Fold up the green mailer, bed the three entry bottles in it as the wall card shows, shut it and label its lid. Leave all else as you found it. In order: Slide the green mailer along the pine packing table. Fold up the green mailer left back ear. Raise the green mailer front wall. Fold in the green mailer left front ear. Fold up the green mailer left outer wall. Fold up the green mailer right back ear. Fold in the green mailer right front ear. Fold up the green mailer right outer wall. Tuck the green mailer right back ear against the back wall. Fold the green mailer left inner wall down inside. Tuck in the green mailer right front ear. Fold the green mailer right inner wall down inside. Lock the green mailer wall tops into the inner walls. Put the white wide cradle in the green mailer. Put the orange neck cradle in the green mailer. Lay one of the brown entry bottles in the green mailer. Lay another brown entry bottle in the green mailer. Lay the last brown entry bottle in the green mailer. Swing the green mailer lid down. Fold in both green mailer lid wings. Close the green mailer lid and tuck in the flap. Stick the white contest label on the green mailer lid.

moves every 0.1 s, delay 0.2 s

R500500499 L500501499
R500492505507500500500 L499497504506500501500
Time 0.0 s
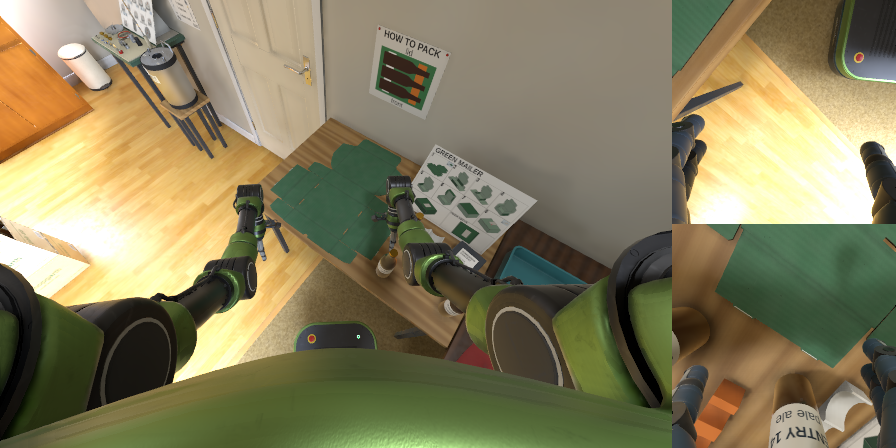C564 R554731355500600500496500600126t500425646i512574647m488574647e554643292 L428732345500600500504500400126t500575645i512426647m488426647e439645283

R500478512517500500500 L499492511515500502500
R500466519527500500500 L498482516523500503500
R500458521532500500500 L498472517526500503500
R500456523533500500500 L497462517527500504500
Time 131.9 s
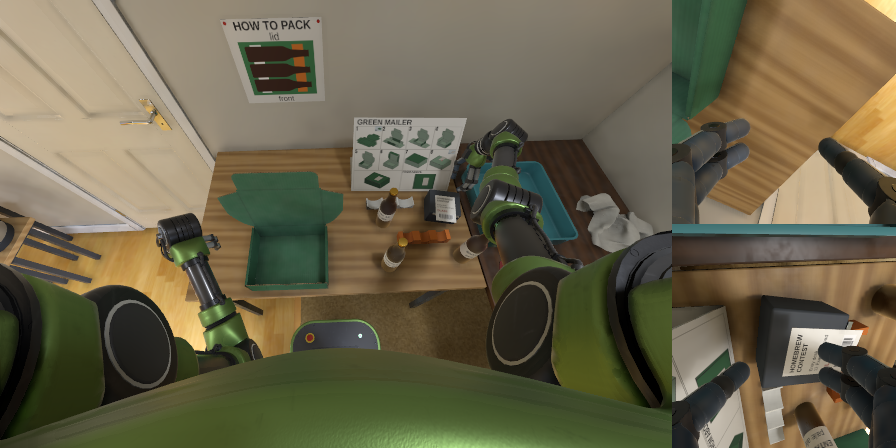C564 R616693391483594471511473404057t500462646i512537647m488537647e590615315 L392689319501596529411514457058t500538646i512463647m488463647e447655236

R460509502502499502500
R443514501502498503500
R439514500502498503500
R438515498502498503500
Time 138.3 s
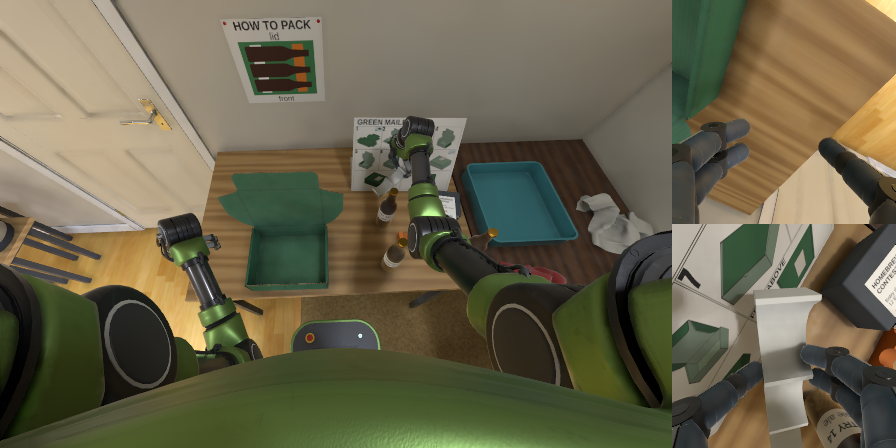C564 R563687404531595498563478425033t500475644i512522645m488528647e556634305 L393689319501596529411514457058t500538646i512463647m488463647e447655236

R490469504503470480500
R490472498502470480500
R489473494502470480500
R489475490501470479500
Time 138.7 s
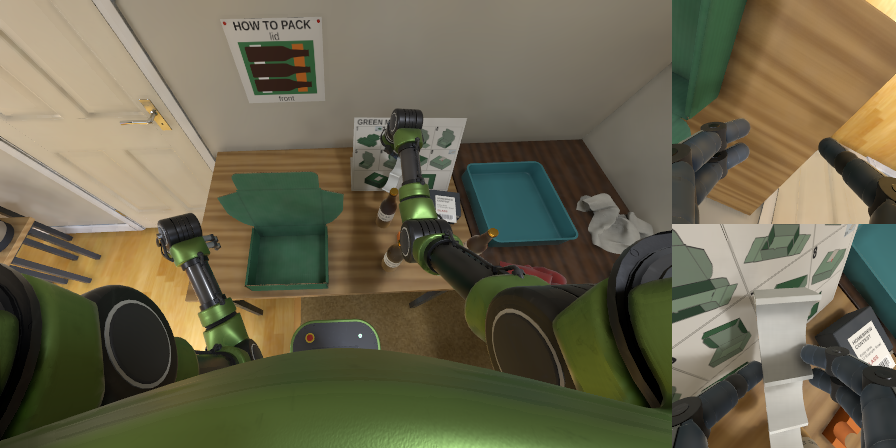C564 R561676407550585517578463450033t500475644i512522645m488528647e552636303 L393689319502596529411515457058t500538646i512463647m488463647e448655236

R488476487501470479500
R487478483500470479500t500510497i500496499m500486496
R486479479499469479500t500509498m500487497
R485481476499469479500t500511497i500495499m500486496
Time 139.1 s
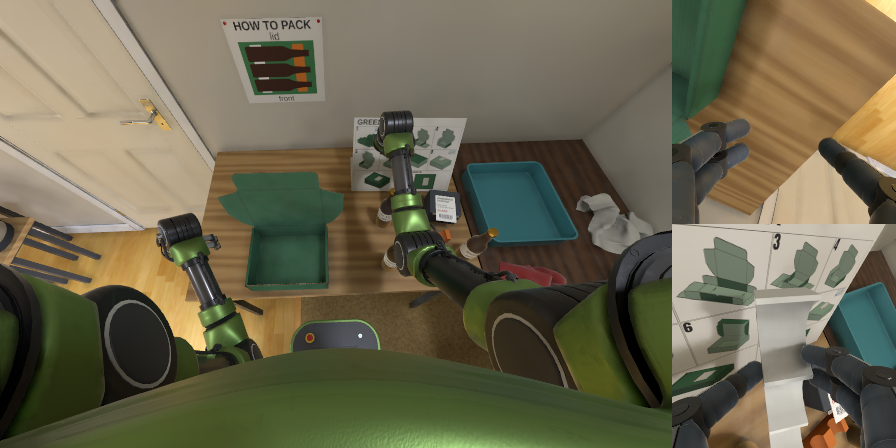C564 R556666403560569540579442481032t500475644i512522645m488527647e549641296 L393689319502596529411515457058t500538646i512463647m488463647e448655236

R485482473498470479500t500513497i500494499m500484496
R484485470498470479500t500514496i500493498m500484495
R484486467498470479500t500514496i500492498m500483495
R483489464497470479500
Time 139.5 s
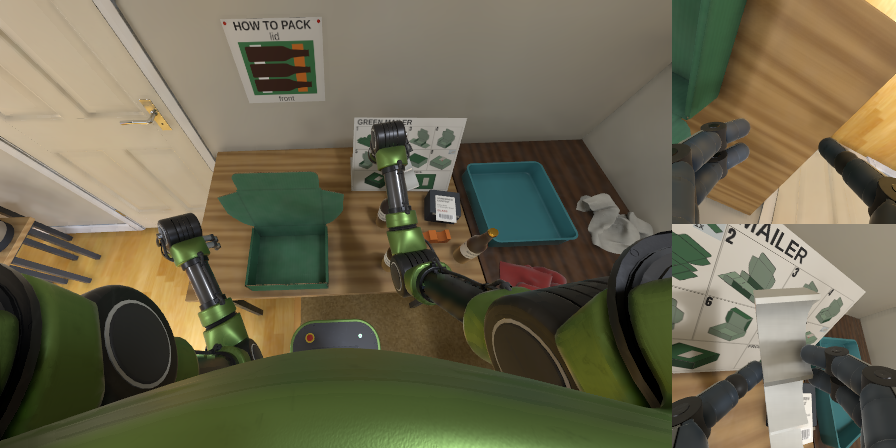C564 R552660396558557558567426506032t500476645i512522646m488527647e547647285 L393689319502596529411515457058t500538646i512463647m488463647e448655236

R484490462497470480500
R483492460496470480500
R482494459496470480500
R481496457496469480500
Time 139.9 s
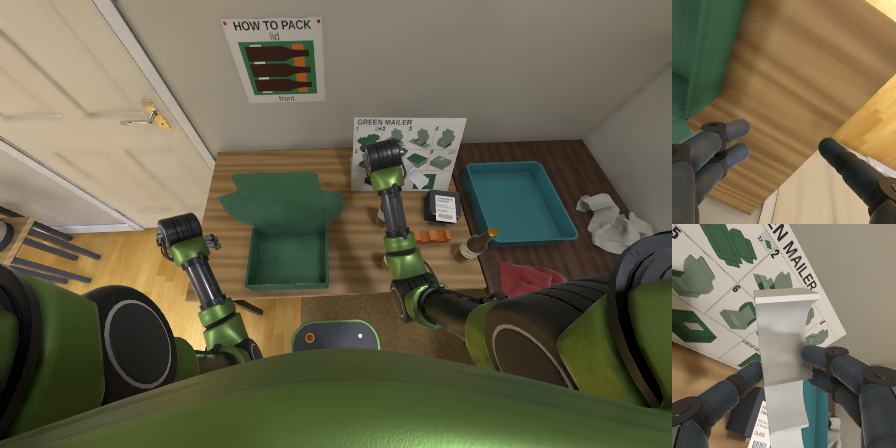C564 R546656384546547575542414528032t500476645i512522646m488527646e548652271 L393689319502596529411515457058t500538646i512463647m488463647e448655236

R481498456496469480500
R481501455495469480500
R480504454495469480500
R480507453494470480500
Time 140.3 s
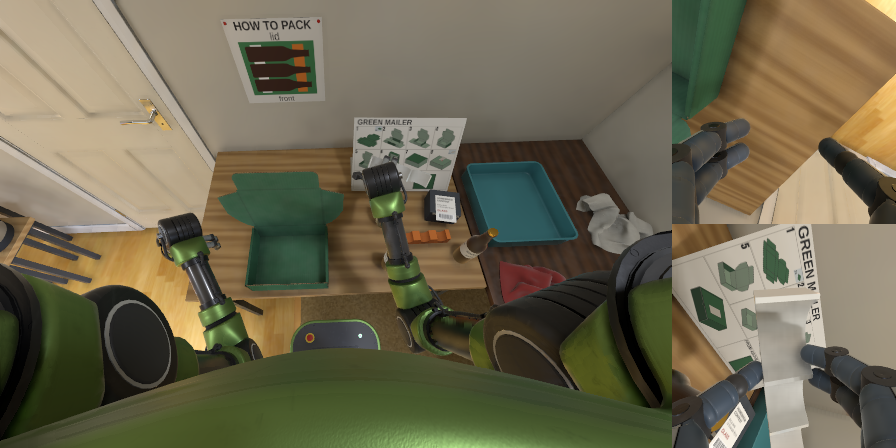C564 R539655370527542587508409541032t500476645i512522646m488527646e552655256 L393689319502596529411515457058t500538646i512463647m488463647e448655237

R480509453494469481500t500512497i500494499m500485496
R480511453494469481500t500510498i500495499m500486497
R480514453493469482500t500509498i500496499
R479516453493469482500
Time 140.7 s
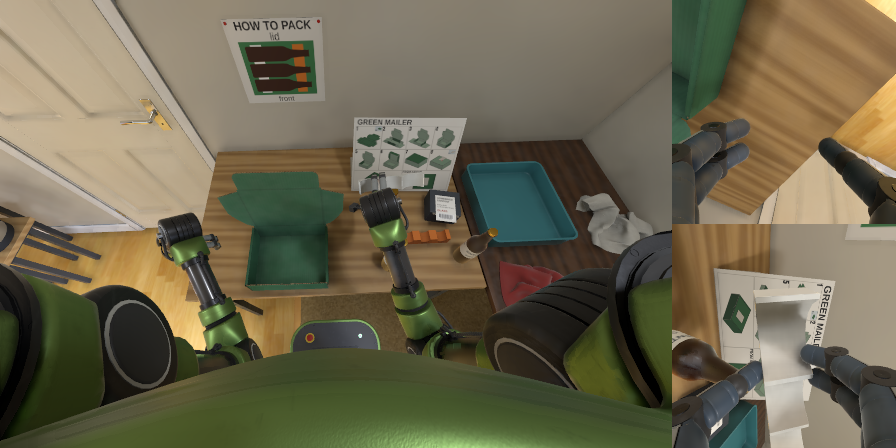C564 R531657355505545589472415544032t500475645i512522646m488527647e557655242 L393689319502596529411515457058t500538646i512463647m488463647e447655237

R479518454492469482500m500487496
R479520455492469482500
R478521457491468483500t500511497m500486496
R478521458491468483500
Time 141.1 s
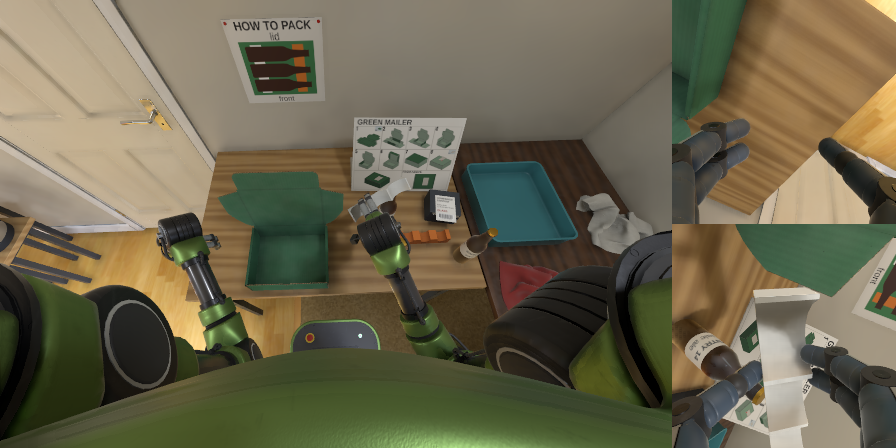C564 R523664338481555581437429533032t500475645i512522646m488527647e564654232 L393689319502596529411515457058t500538646i512463647m488463647e447655237

R478522460491468483500
R478522462492468484500
R477527463491468484500
R476527466491468484500
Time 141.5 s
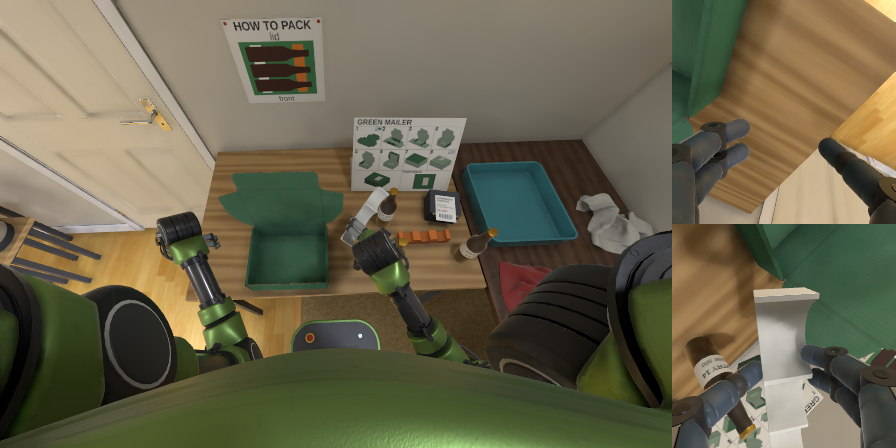C564 R516669326467566568418444515032t500475645i512522646m488527647e571652228 L392688320501596529411515457058t500538646i512463647m488463647e447655237

R474527469491468484500
R473527473491468484500
R472526476490468484500
R471526479490468484500
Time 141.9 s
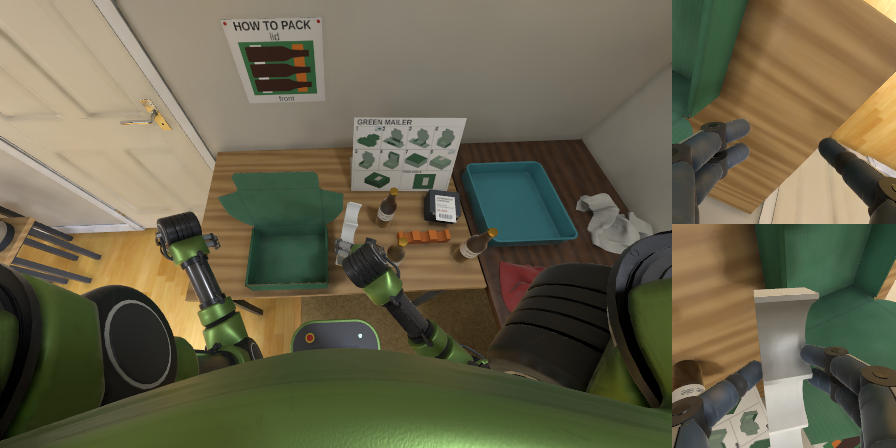C564 R506678314460581543409463484032t500475645i512522646m488527647e573652230 L392688320501596529411515457058t500538646i512463647m488463647e447655237

R470526480490468484500
R469526482490468484500
R471524484491470485500
R480518489493478489500
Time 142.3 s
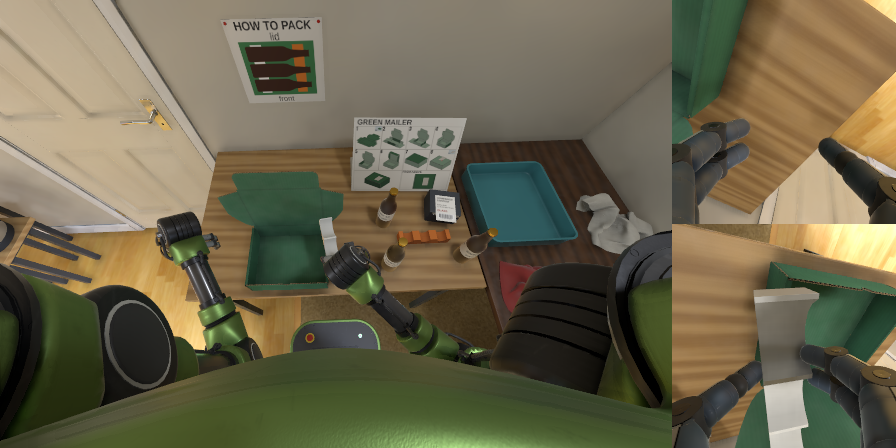C564 R496686307465592519414477454032t500475645i512522646m488527647e568654237 L393688319501596529411514457058t500538646i512463647m488463647e447655237

R490511493
Rt500512496i500495498m500485496
hold
hold
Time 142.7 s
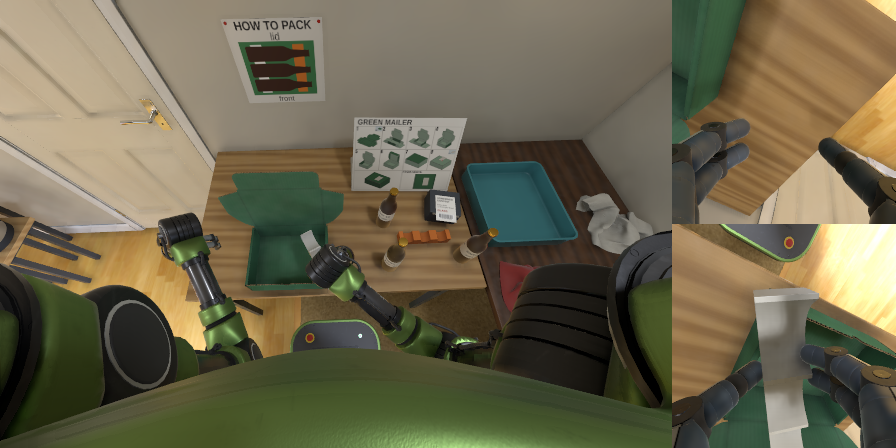C564 R492689304470595510420480443032t500475645i512522646m488527647e564655241 L393689319502596529411515457058t500538646i512463647m488463647e448655237

hold
hold
hold
B495505500
B486514500
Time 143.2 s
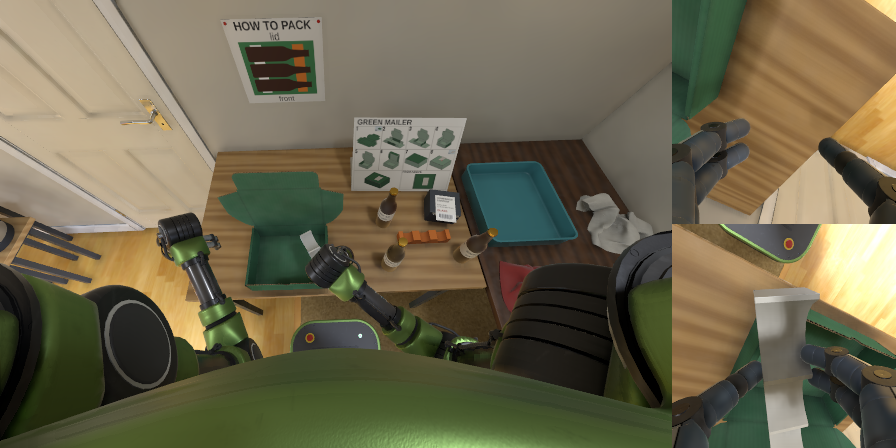C564 R492689305469595510420480443032t500475645i512522646m488527647e564655241 L393689319502596529411515457058t500538646i512463647m488463647e447655237

R499500498501500500500 B475524499
B466533499
B459540499
B455544498
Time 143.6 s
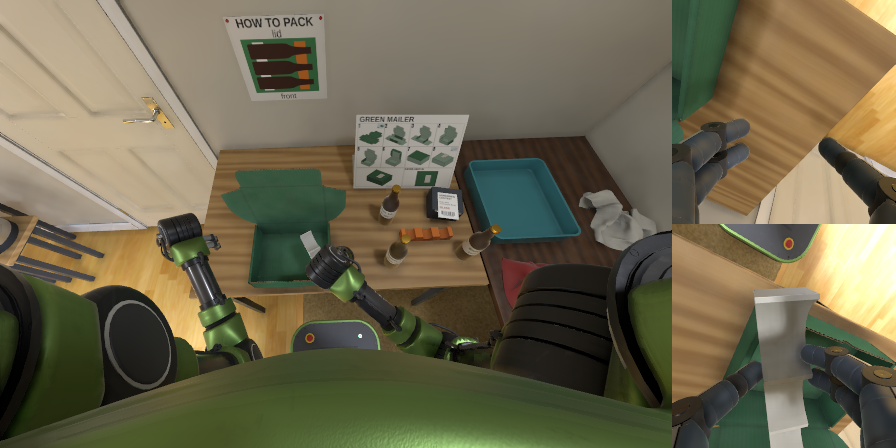C564 R491689303469594510420480443032t500475645i512522646m488527647e560655236 L392689318501596529411514457058t500538646i512463647m488463647e444655232

B454546498
B455545498
B459540499
B465533499
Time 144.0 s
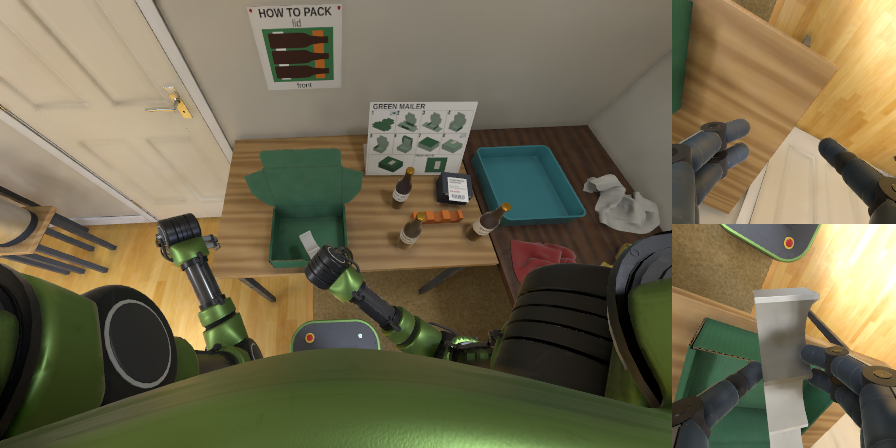C563 R490689305469594511420480443032t500475645i512522646m488527647e558655240 L391689320501596530411514457058t500538646i512463647m488463647e442655236

B474525499
B484515499
hold
hold
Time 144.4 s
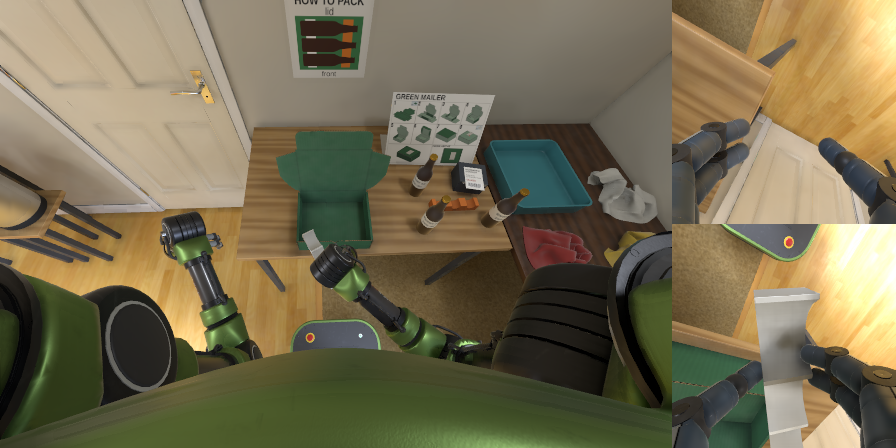C563 R502688306471595511420482443032t500475645i512522646m488527647e579653239 L402690321503595530411516457058t500538646i512463647m488463647e460654237

Ri500493498
Rt500506499i500487497m500498500
Rt500504500i500489497m500503501
Rt500502501i500491498m500505502
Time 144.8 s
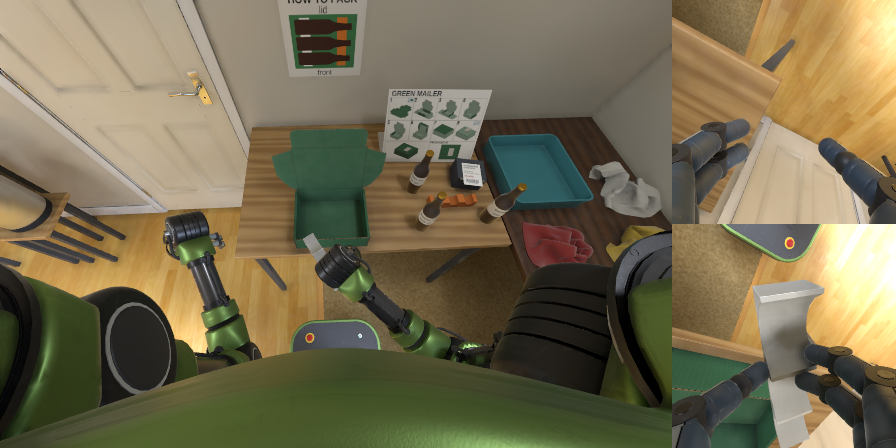C564 R498688305469594510420480443023t500480643i512526647m488515644e571654238 L398688319501596529411514457058t500538646i512463647m488463647e453654235

Rt500501500i500493498m500506502
Ri500495499m500503502
Rt500500499i500496499m500503501
hold
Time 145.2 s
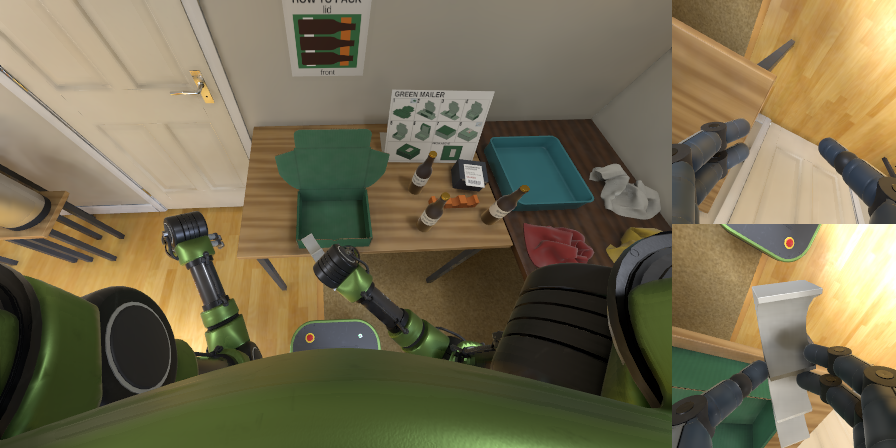C563 R499688305469595511420481443026t500479645i512525647m488519645e574654239 L400689320502595530411515457058t500538646i512463647m488463647e456654236

R500502500t500500501
Rt500501500
R501500499 L501500498
R500500505500502501500
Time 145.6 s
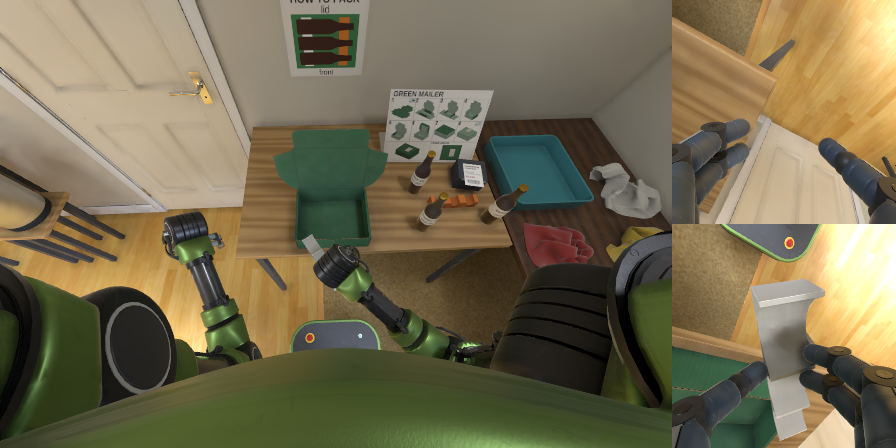C564 R499688305469595511420480443028t500477645i512525647m488520646e573654238 L399689320502596529411515457058t500538646i512463647m488463647e455654236

R498501515500505502500
R494503529501509502500
R490504540501513503500
R487504546501515503500
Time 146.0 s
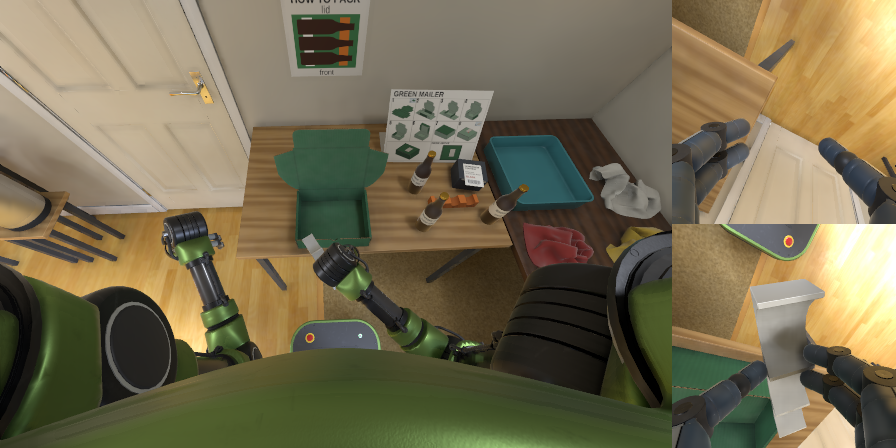C564 R498688308469594511419480445028t500478645i512525647m488520646e570654241 L399688320501596530411515457058t500538646i512463647m488463647e455654236

R486504549501516504500
R487504549501516504500
R488504548501516504500
R488506545501515503500t500502500
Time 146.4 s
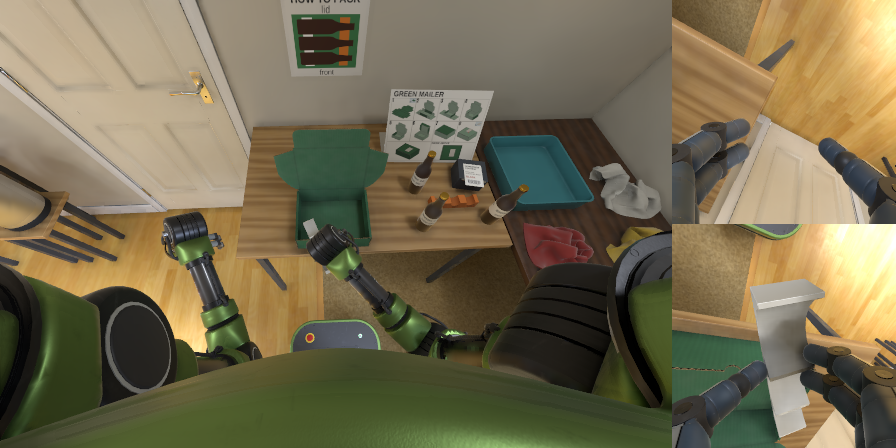C564 R493689323468593518412477460028t500478645i512525647m488521646e560655249 L399689319502596529411515457058t500538646i512463647m488463647e455654235

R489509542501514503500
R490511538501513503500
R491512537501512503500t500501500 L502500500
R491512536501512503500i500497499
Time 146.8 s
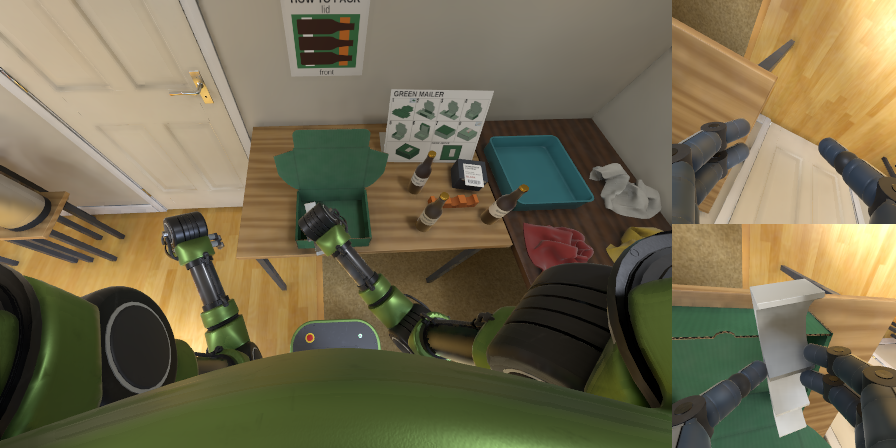C564 R489691338468592524407474475028t500478645i512525647m488521646e551653259 L399689319502596529411515457058t500538646i512463647m488463647e455654235

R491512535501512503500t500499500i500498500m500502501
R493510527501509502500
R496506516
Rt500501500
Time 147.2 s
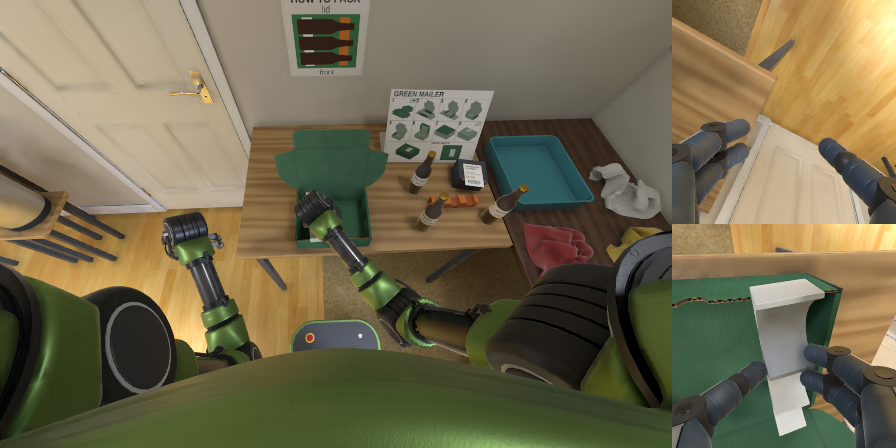C564 R485695350468590529405471488029t500477645i512525647m488521646e545651267 L399688319502596529411515457058t500538646i512463647m488463647e455654235

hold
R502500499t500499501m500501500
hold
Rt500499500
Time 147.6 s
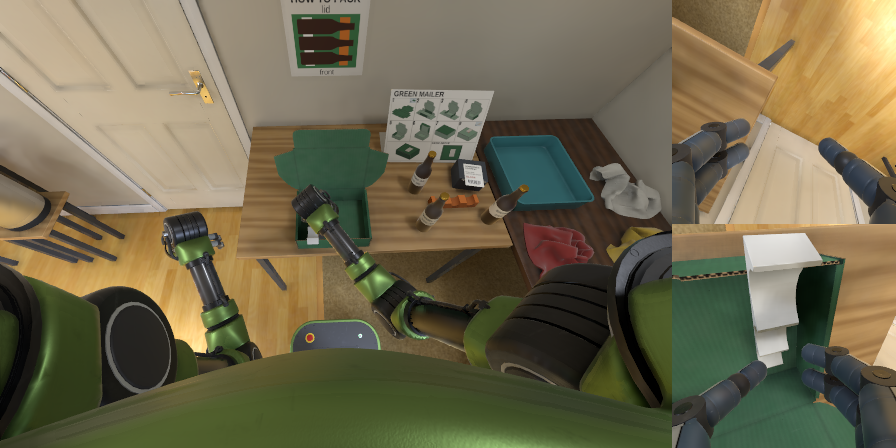C564 R484696353469590530405470490028t500477645i512523647m488522647e544650268 L399688319502596530411515457058t500538646i512463647m488463647e455654235

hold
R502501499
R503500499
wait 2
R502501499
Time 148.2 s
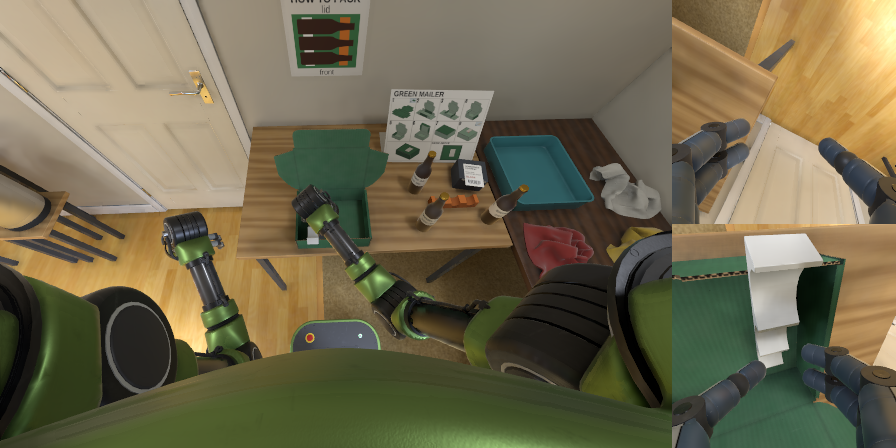C564 R485696353469590530405470490030t500476645i512523647m488523647e545650268 L399688319502596530411515457058t500538646i512463647m488463647e455654235

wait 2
R501502504499511506500t500494500i500506500m500506500
R501503509499522511500t500486500i500514500m500514500
R500504513499531515500
R500504513499533516500
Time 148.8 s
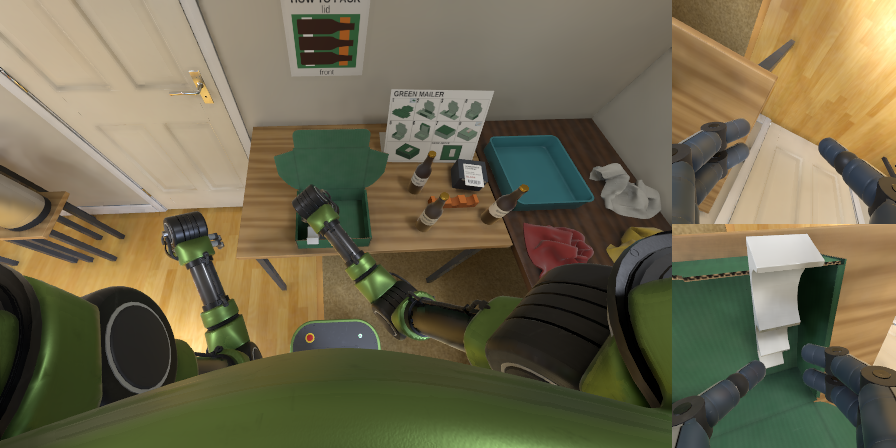C564 R485696354468589532406468496036t500473645i512526647m488526647e545650269 L399688319502596530411515457058t500538646i512463647m488463647e455654235

R499503513498533517500
R499503512498533516500
R499502511497534516500
R498501510496534515500
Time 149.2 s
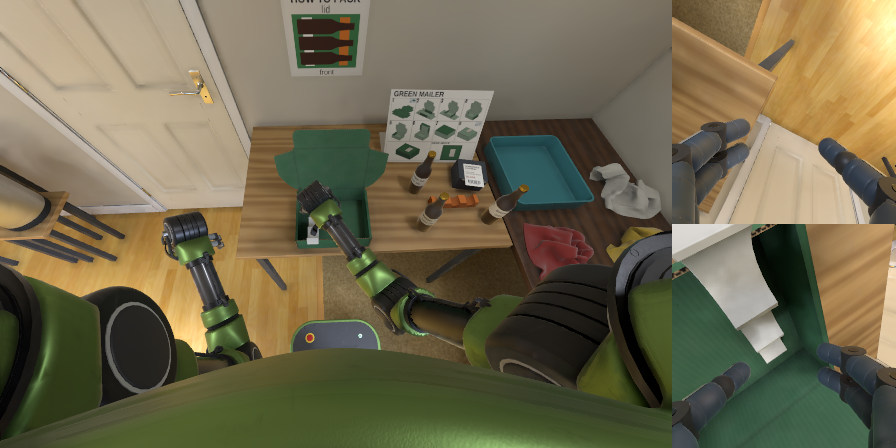C564 R484697359466584543418451530057t500462645i512536647m488536647e544650271 L399688319502596529411515457058t500538646i512463647m488463647e455654235

R498500509495534514500
R498500508494534513500
R499500506493534512500
R499499505493534512500
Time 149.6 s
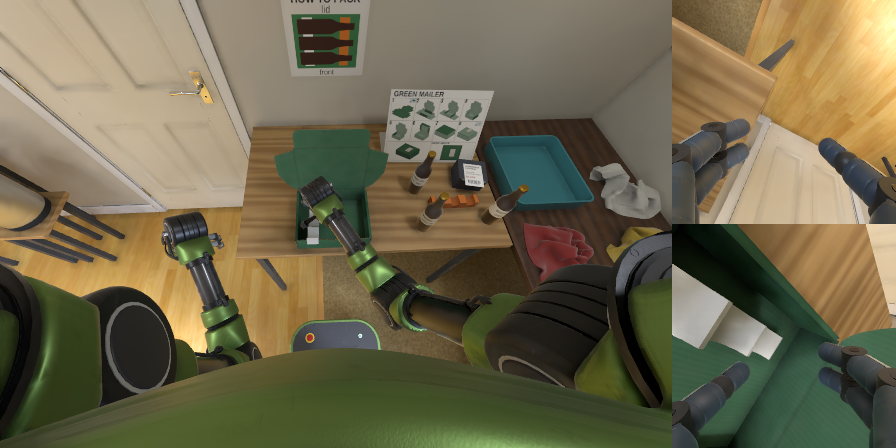C564 R483697363471580552445441560057t500462645i512537647m488537647e543649274 L399688319502596530411515457058t500538646i512463647m488463647e455654235

R499498503492534511500
R499498502490534510500
R499499500488534509500
R499498498487534509500
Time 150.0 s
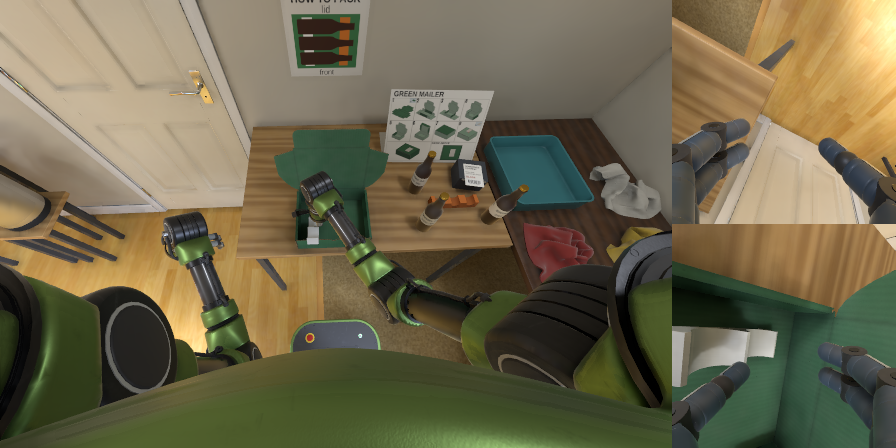C564 R482697364482582555481443580057t500462645i512537647m488537647e542647277 L399688319502596529411515457058t500538646i512463647m488463647e455654235

R500499496486533508500
R501498494485533507500
R501498492484532506500
R501498491483532506500
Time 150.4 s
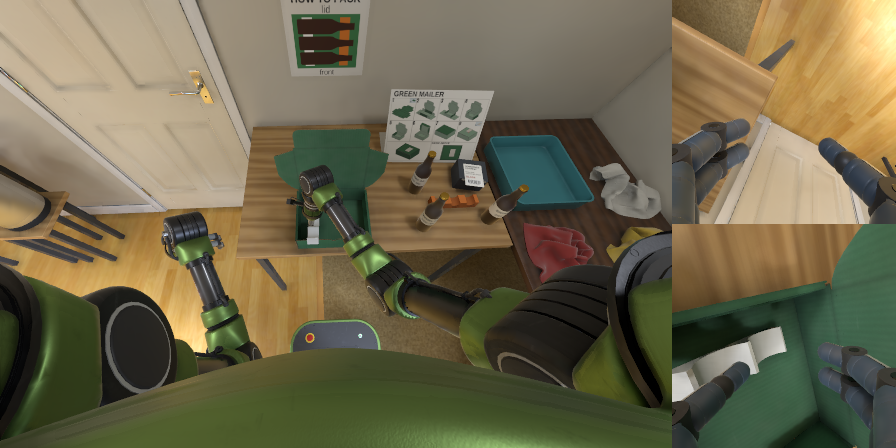C564 R482697364493588547520455587057t500462645i512537647m488537647e540645281 L399688319502596529411515457058t500538646i512463647m488463647e455654235

R501498490482532505500
R502498489481532505500
R502498488480531505500
R503497488479531505500
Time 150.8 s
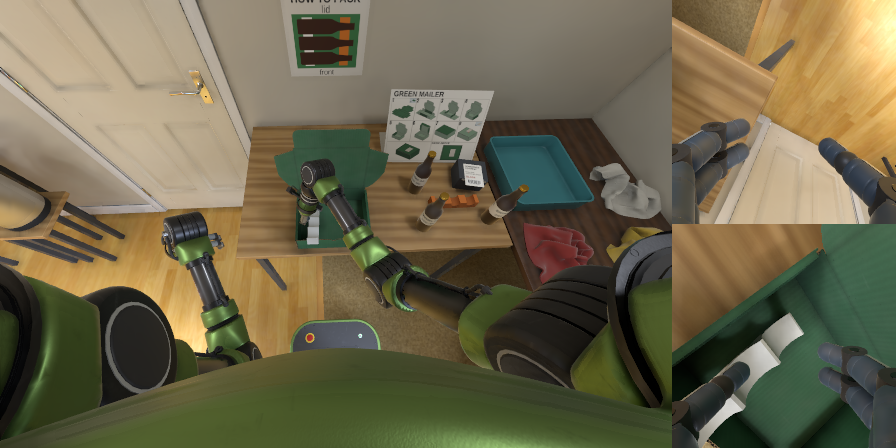C564 R482696360503596526558477578057t500462645i512537647m488537647e539643285 L399688319502596530411515457058t500538646i512463647m488463647e455654235

R503497487479530504500
R503496487478530504500
R503496487478530504500
R503495487478529504500
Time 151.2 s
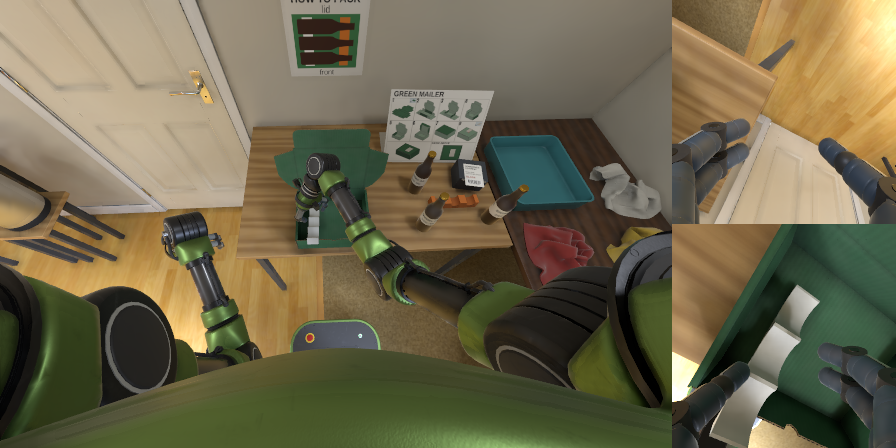C564 R482695356503600504580495560057t500462645i512537647m488537647e540642289 L399688319502596530411515457058t500538646i512463647m488463647e455654235

R503496487477529503500
R503496487477529503500
R503496487476529503500
R504497487477527503500
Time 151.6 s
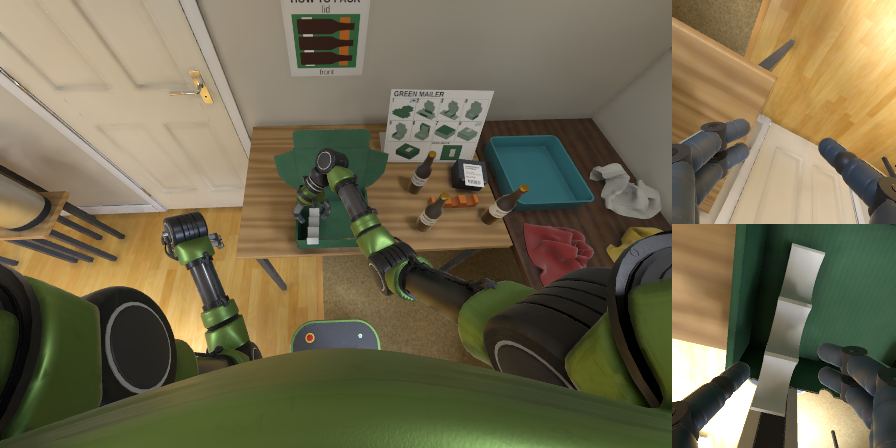C564 R483693352497598478595510529057t500462645i512537647m488537647e543641290 L399688319502596530411515457058t500538646i512463647m488463647e455654235

R503498491484519502500
hold
hold
hold
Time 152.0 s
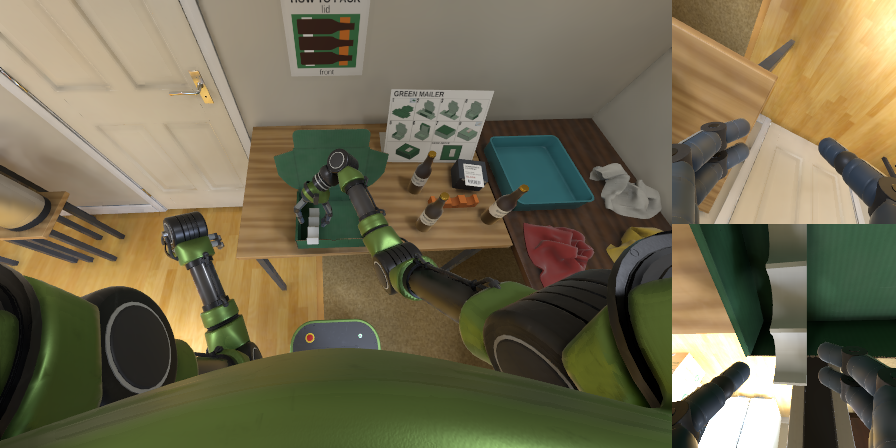C564 R483692348485589458599516497057t500462645i512537647m488537647e545642290 L399688319502596529411515457058t500538646i512463647m488463647e455654235

hold
R501518499
R501535499
R501545498
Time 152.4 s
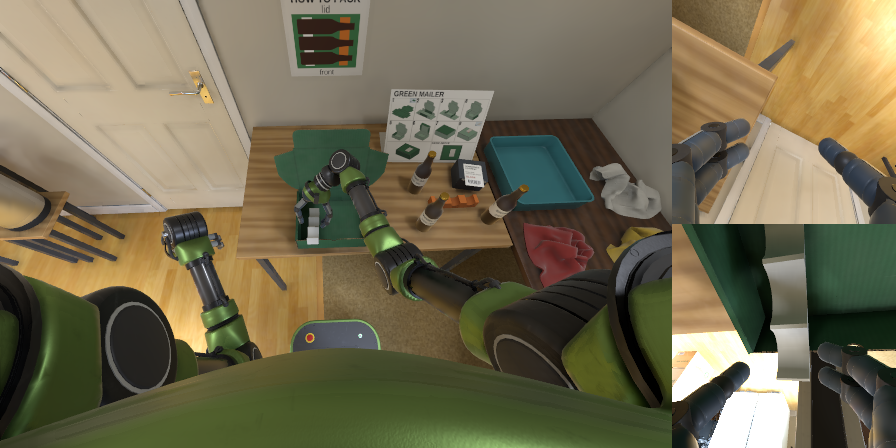C564 R483693348484589458599516496057t500462645i512537647m488537647e545642290 L399688319502596529411515457058t500538646i512463647m488463647e455654235

R501540499
R501526499
hold
hold
